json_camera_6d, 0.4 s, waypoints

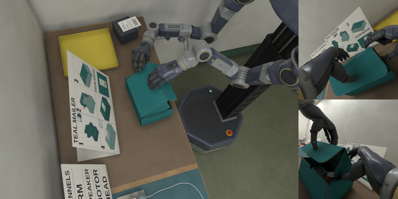R -33 -146 1094, -7 99 14, -42 9 -90, 65, tips 16 9 125, 24 89 126, 6 89 126, -10 40 66, -22 39 60. L 39 -85 1014, -31 49 81, 88 -17 44, 70, tips 15 -3 124, 21 -88 126, 4 -87 126, -12 -88 122, -27 -90 109. Base. Camera 1058, 6 -43 -90
{"right": {"position": [-0.033, -0.146, 1.094], "rotation": [0.902, 0.126, -0.412, -0.424, 0.095, -0.901], "gripper": 0.065, "thumb": [0.016, 0.009, 0.125], "index": [0.024, 0.089, 0.126], "middle": [0.006, 0.089, 0.126], "ring": [-0.010, 0.040, 0.066], "little": [-0.022, 0.039, 0.060]}, "left": {"position": [0.039, -0.085, 1.014], "rotation": [-0.357, -0.854, 0.378, 0.879, -0.171, 0.445], "gripper": 0.070, "thumb": [0.015, -0.003, 0.124], "index": [0.021, -0.088, 0.126], "middle": [0.004, -0.087, 0.126], "ring": [-0.012, -0.088, 0.122], "little": [-0.027, -0.090, 0.109]}, "base": [0.000, 0.000, 0.000]}

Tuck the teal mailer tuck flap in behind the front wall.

{"right": {"position": [-0.033, -0.145, 1.095], "rotation": [0.903, 0.125, -0.411, -0.423, 0.095, -0.901], "gripper": 0.074, "thumb": [0.014, 0.000, 0.124], "index": [0.024, 0.089, 0.126], "middle": [0.006, 0.089, 0.126], "ring": [-0.010, 0.040, 0.066], "little": [-0.021, 0.039, 0.060]}, "left": {"position": [0.018, -0.069, 1.029], "rotation": [-0.357, -0.852, 0.383, 0.886, -0.179, 0.428], "gripper": 0.054, "thumb": [0.016, -0.009, 0.125], "index": [0.021, -0.088, 0.126], "middle": [0.004, -0.087, 0.126], "ring": [-0.012, -0.087, 0.122], "little": [-0.027, -0.090, 0.109]}, "base": [0.000, 0.000, 0.000]}
